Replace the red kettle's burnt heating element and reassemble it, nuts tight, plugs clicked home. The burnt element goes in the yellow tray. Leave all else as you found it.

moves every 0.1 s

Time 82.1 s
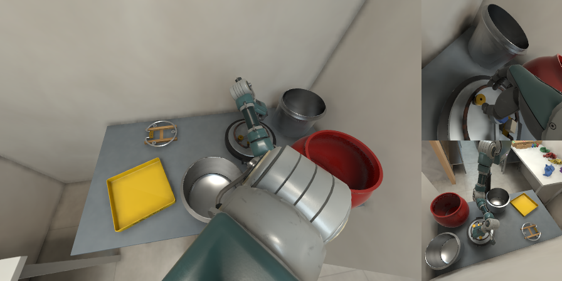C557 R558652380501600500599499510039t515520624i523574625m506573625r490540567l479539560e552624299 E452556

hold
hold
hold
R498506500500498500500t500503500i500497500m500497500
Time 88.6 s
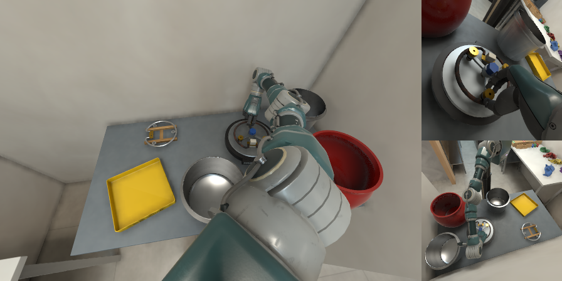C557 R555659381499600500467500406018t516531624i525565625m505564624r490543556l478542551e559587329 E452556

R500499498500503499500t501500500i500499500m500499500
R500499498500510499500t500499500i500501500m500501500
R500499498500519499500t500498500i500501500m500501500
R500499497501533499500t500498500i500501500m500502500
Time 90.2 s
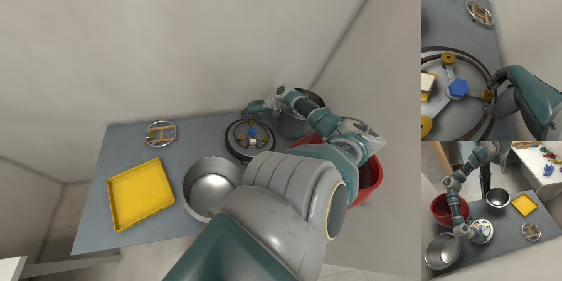C557 R555659382500600500407500536038t515521624i524573625m506574625r490541566l479539559e593587299 E452556

R499500499500501500500i500499500m500499501
R501500497500509500500t500505500i499496500m500498500
R502500496500519500500t500500501i500499500m500499500
R502500496500529500500
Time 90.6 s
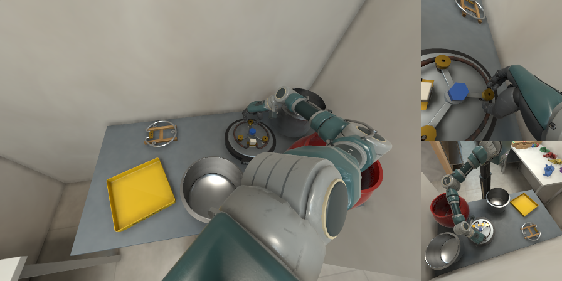C557 R556659381500600500415500552034t515522624i524571626m506572625r490540566l479539559e595587296 E452556

R500500497500536499500t500498500e511497481
R499499498500539500500e505511477
R499499499501540500500e496529474
R499500499501541500500e490536477
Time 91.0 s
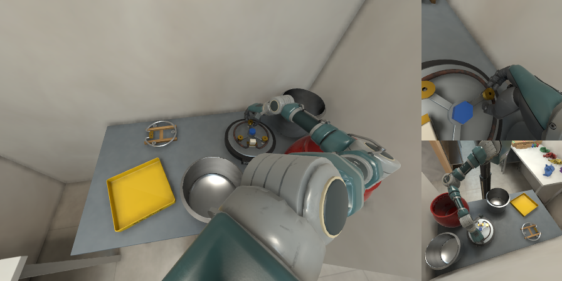C557 R556659381500600500454500589036t515521624i524572626m506572625r490540566l479539559e597591287 E452556

R499500499500544500500
R500499500500547500500e476540489
R500499500500549499500
R500500500500549499500
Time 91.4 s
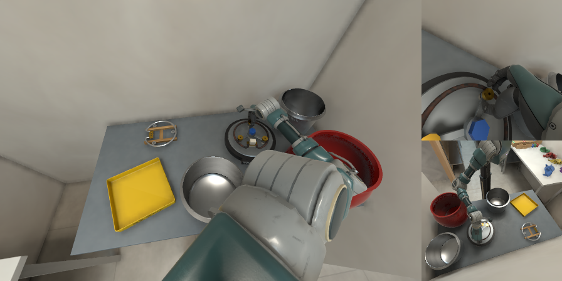C557 R556659381500600500518500598036t515521624i524572626m506572625r490540566l479539559e589607281 E452556

R500500499500535499500
R500500499500516499500
hold
R500500499
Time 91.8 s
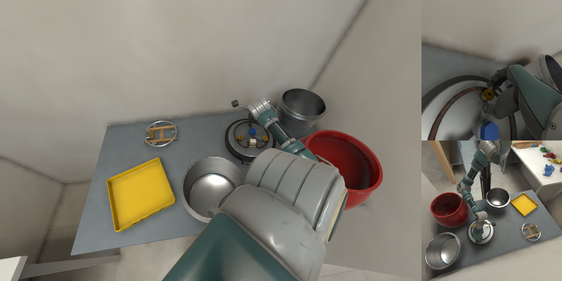C557 R556659381500600500539500592036t515521624i524572626m506572625r490540566l479539559e582614283 E452556

Rt500501500i500498500m500499500
Rt500507500i500494500m500493500
R499499498t500510500m500490500
R499499498t500504500i500494500m500495500
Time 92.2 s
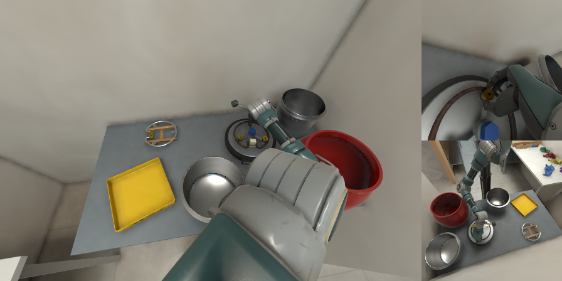C557 R556659381500600500539500592023t515528624i524567626m506565625r490540566l479539559e582614283 E452556

R499499498500498500500t500504500i500495500m500496500
R499499499500491500500t501505499i499497499m500498499
R499500499500483500500t501513496i499493497m500494497r500500497l500501498
R500500499500468500500t502520493i498490496m500491496l501500497
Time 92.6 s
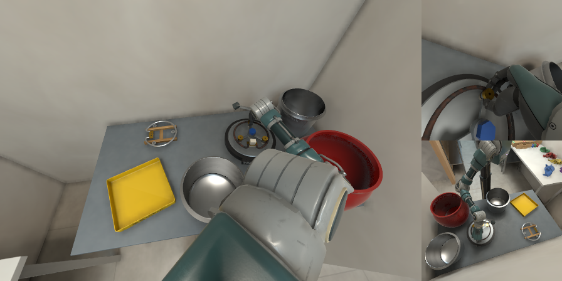C557 R556659381501600500523500597019t515530624i524566625m506563624r490540564l479539558e584612282 E452556

R500500499500454500500t501513496i499492498m500494498r500500497l501501497
R500499499500450501500t501511497m500495498r500500497l501501497
R500499499500455501500t501513496i499491498m500494498r500500497
R499499499500459500500t501515495i499490497m500493497r500500497l500500498
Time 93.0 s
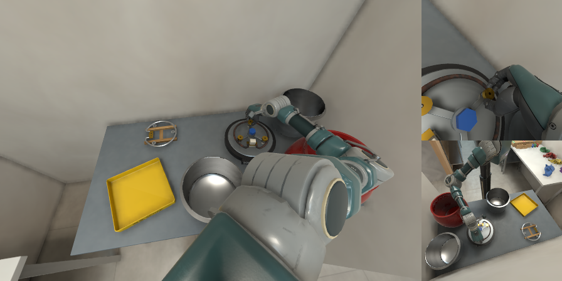C557 R556659381500600500459500591019t515531624i524566625m506563625r490540561l479540555e596596284 E452556

R499499499500460500500t501517495i499489497m500492497r500500497l500500498
R499499499500460500500l500500498
R499499499500460501500t502515495i498490497m499493497r500501498l500501498
R499499499500457501500t501510497i498493498m499495498r500501498l500501498
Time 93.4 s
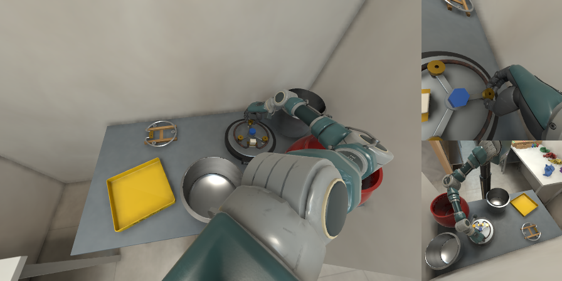C557 R556659381500600500417500556019t515531624i524566625m506563624r490541558l479541552e596590292 E452556

R499499499500450500500
R499499499500446500500r499501499l500501499
R499498499500449500500
R500498498500454500500t502513496i500492498r500502499
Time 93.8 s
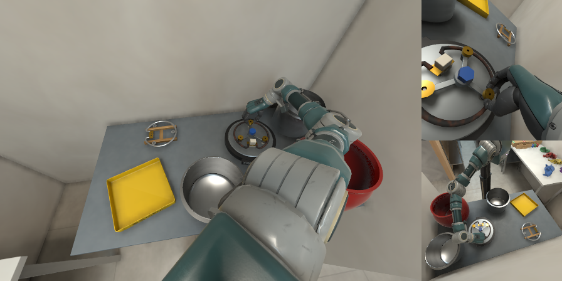C557 R555659381500600500401500488019t515530624i523566625m505563624r490542556l478542551e586589308 E452556

R501498498500457499500t501513496
R501498498500458499500t501511496i499493498
R501498498500458500500t501511497
R500498497500455500500t501512497i498491498m500494498
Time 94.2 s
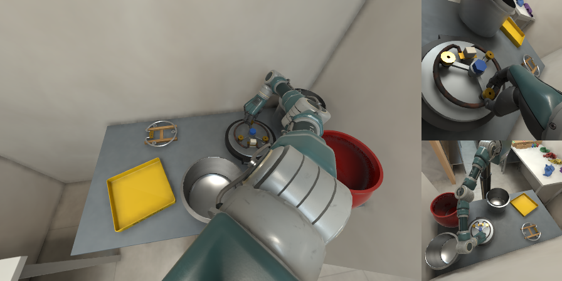C557 R556659382499600500425499434019t515531623i524567625m505564625r490543556l478542551e571588322 E452556

R500498497500451499500t501514496i499489497m500493497
R500498497500454499500t501516495i499488497m500491497
R500497497500472499500t502516495
R500498497500489499500
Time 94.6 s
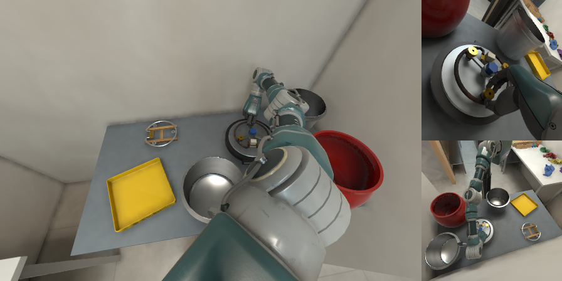C557 R555659381500600499466499406019t514531623i524566625m505563625r490543556l478542551e559587330 E452556

hold
hold
R501498497501501499500t502511497i499493498m500494498
R501498497501504499500t500503499i500498499m500499499
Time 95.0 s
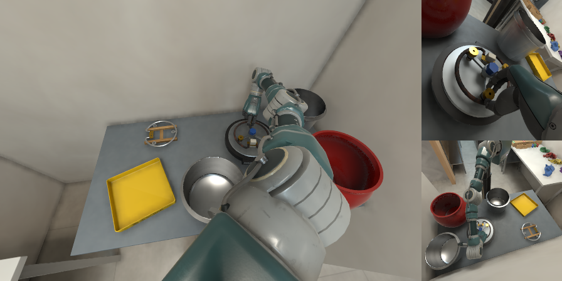C557 R555659382500600499467499406019t514531624i524566626m505564625r490543556l478542551e558587330 E452556

R501498497501511500500t500499500i500501500m500501500
R501498497501519500500t500499500i500501500m500501500
R501499497501530500500t501498500i500502500m500501500
R501499497501539499500t501497500i500502500m500501499e530500484
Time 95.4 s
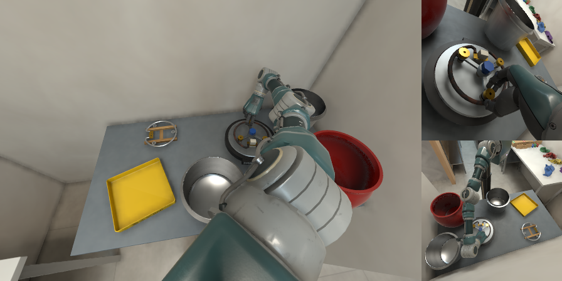C557 R556659382500600499439499420024t513529624i524568626m505568626r490543556l478542551e563587328 E452556

R500500497501543500500t501494500i500505500m500504499r500499502l500499501
R499499498501542500500i500503500m501504499r500497503l501497503
R498499498501541500500t501496501r500498506l500499504
R498499498501540500500r500499504l500499503
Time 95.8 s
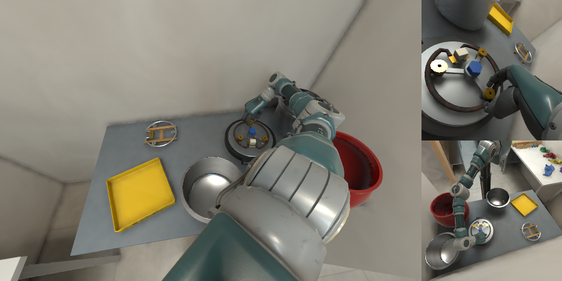C557 R556659381501600499406501466034t514523624i524572626m506572625r490540561l478540554e578586318 E452556

R498500497501542501500l500501504
R499500497501544501500m500499501r500500502e532500464
R500499497501545501500
R500498498501547500500m500499500r500500502l500500501
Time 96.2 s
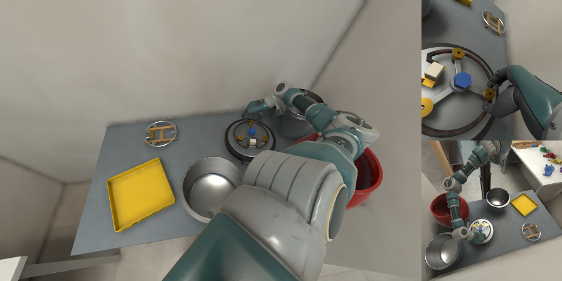C557 R556659381501600499404501526034t515522625i524572626m506571626r490540563l478541558e591586304 E452556

R500499498501549500500r500500502
R499499498501546500500l500499501e519488477
R499499498501540500500r500500502l501499502e513491482
R498499499501537501500e505508482
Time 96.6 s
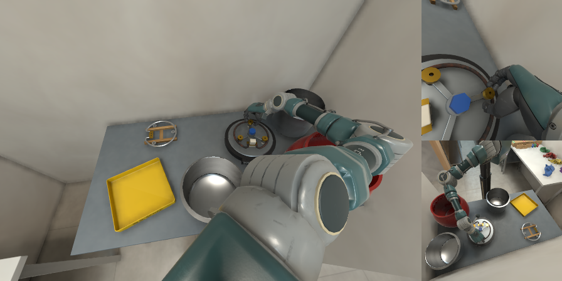C557 R556659381501600500436501577034t515522625i524572626m506571625r490540565l479539559e599582293 E452556

R498499499500537501500e495533477
R498500498500538500500e486547475
R499499499501540499500
R500499500501543499500t500505500i500495500m500496500
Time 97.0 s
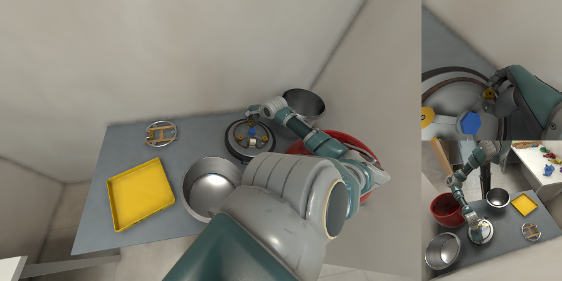C557 R556659381500600500485500599034t515523625i524571626m506571625r490540566l479539560e595598283 E452556

R500500500500550500500t500506500i500494500m500495500
R499500499500550500500t500506500i500494500m500495500
R499499499500532499500t500505500i499499500m500495500
R500499499500508499500t500503499i499498499m500499500
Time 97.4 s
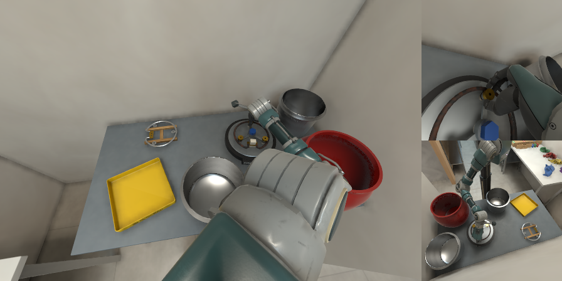C557 R555659381499600500537500593023t514529625i524567626m506566625r490540566l479539560e584612283 E452556

R501500499500490499500t501509497i499494498m500496498r500500498l500500498
R501500499500477499500t502517494i499491497m500493496r500500497
R501500499499462499500t502520493i499489497m500492496l500500497
R501500499499452500500r500500497
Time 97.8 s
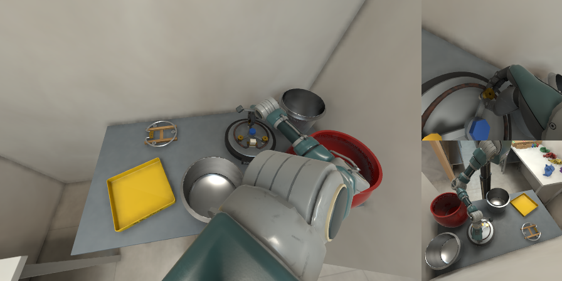C557 R556659381501600499500501600019t515531624i524566625m507564624r491540563l479539557e590606282 E452556

R500500499500452501500r500500497l501501498
R500499499500457501500i498489497l501501498
R500499499500460500500m499492497r499500497l500501498
R500499500500461500500
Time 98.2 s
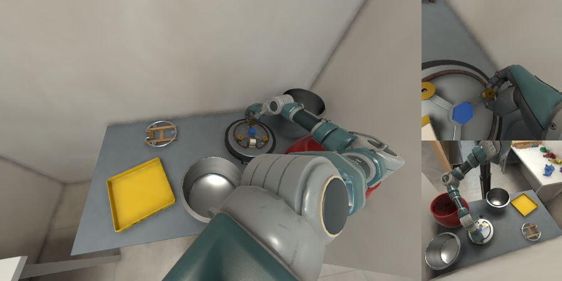C557 R556659381501600500443501582019t515531624i524566625m506564624r490540560l479541554e598589288 E452556

R500499500500461500500t501518494i498488497r500501497l500500498
R500499500500460501500
R499499499500454500500m500493498r500501498l500501498
R499499499500447500500
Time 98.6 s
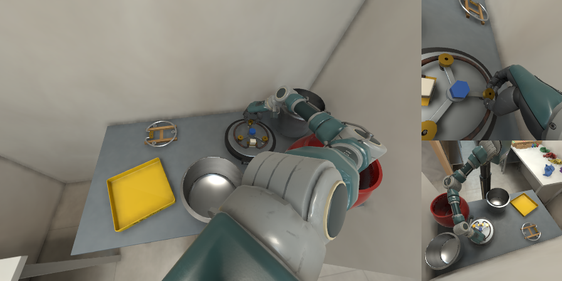C557 R556659381501600500407501535019t515531624i523566625m506564624r490541557l478541552e594589296 E452556

R499499499500446500500
R499499499500451500500t501512497i499492498m500496499r500501499l500500499
R500498499500456500500t501515495i499490497m500494498
R501498499500458499500t501517495i499489497r500501499
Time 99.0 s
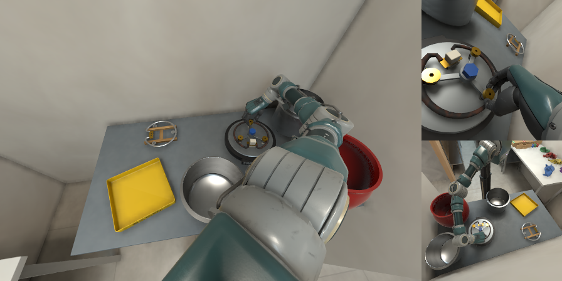C557 R555659381500600500405500469019t515531624i524566625m506564625r490542556l478541551e582588313 E452556

R501499498500459499500t501519494m500493497r499501499
R500498498500459499500
R500499498500455499500t501518494i498488496m500492497
R499499498500451499500t502515495i498489497m500493497
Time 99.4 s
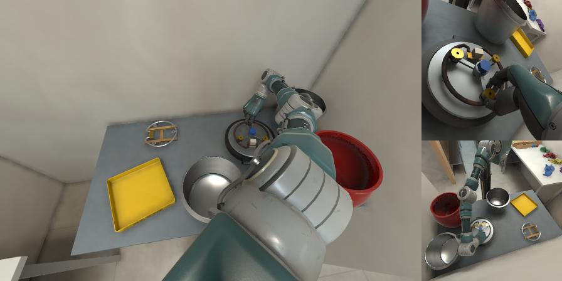C557 R555659382500600500440500420019t514532624i524566625m506565625r490543556l478542551e567587325 E452556

R499498498500457499500t502517494i498488496m500492497
R500498498500476499500
R500498497500492499500
hold
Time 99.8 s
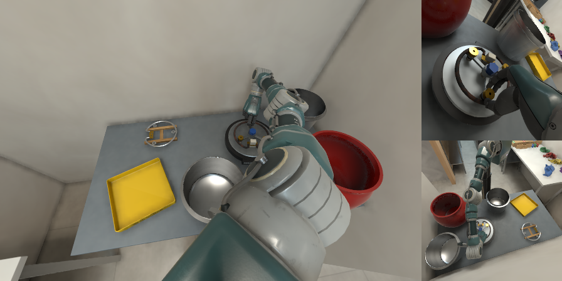C557 R555659382500600499467499406019t514531624i524566625m506565625r490543556l478542551e558587330 E452556

hold
R500498498501501500500t501510497i499493498m500495498
R500498498501503500500t500501500i500499500m500499500
R501498498501510500500t500499500i500501500m500501500
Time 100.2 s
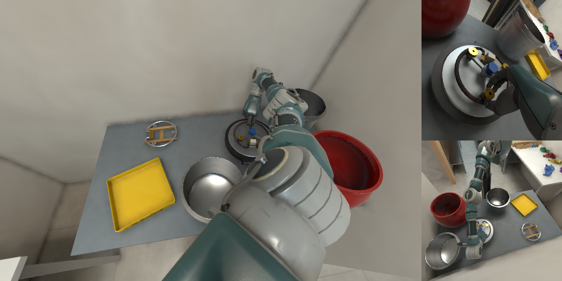C557 R555659382500600499465499406021t514531624i524567626m506566625r490543556l478542551e558587330 E452556

R501498497501519499500t500498500i500501500m500501500
R501499497501530499500t500498500i500502500m500501500
R500499497501538500500t500497500i500502500m500501499e530501484
R500499497501542500500t501494500i500504500m500504499r500499502l500499501
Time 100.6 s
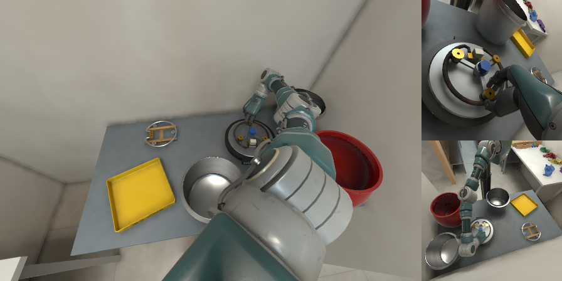C557 R556659382501600499429500430027t514528624i524570626m506569625r490543556l478541551e566587326 E452556

R500499498501541500500i500502500r500498506l500499503
R499499498501540501500m500503500r500499504l501497504
R498499497501539501500m500500501r501498504l501499505e536495472
R499499497501540500500t501499501r500499505
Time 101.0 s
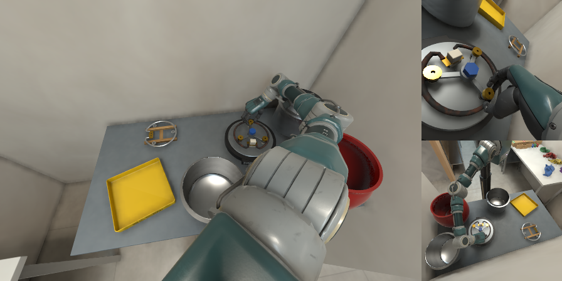C557 R556659381501600499402501478033t514523624i524571626m506572625r490540561l478539556e581585315 E452556

R499499497501542500500l501500503
R500500497501543501500r500501503
R500500497501546501500r500500502l500500502
R500499498501548500500r500500501e523495467
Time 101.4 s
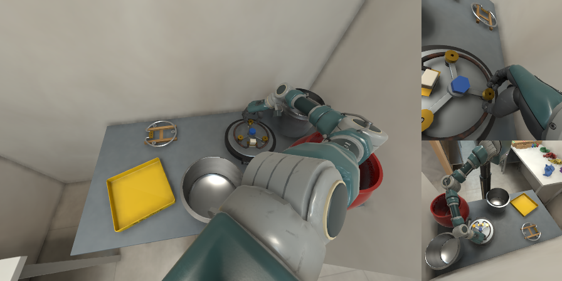C557 R556659381501600500408501540034t515523625i524571626m506571626r490540566l478539559e593585301 E452556

R500499499500546500500l500500501
R499499498500540500500e513487485
R498500498500536500500e507501485
R498500498501534500500e501520480
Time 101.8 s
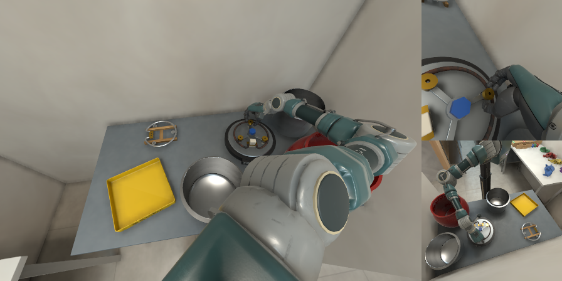C557 R556659381501600499443501582034t515523625i524571626m506571626r490540566l478539560e600581292 E452556

R499500499501536501500e492541475
R499499499501538500500e485547478
R499499500500539500500t500503500i500498500m500498500
R499500500500545499500t500506500i500494500m500494500
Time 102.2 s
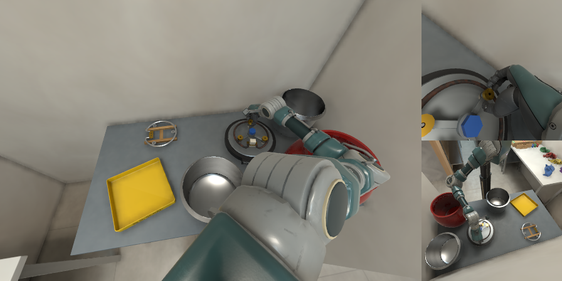C557 R556658381500600500493500600031t515524625i524570626m506570626r490540566l478539560e595597284 E452556

R499500499500553499500t500506500
R499499499501543499500t500506500i500494500m500494500
Rt500503499i499498499m500499499
R501500499500498499500t501510497i499495498m500496498r500501498l501500498
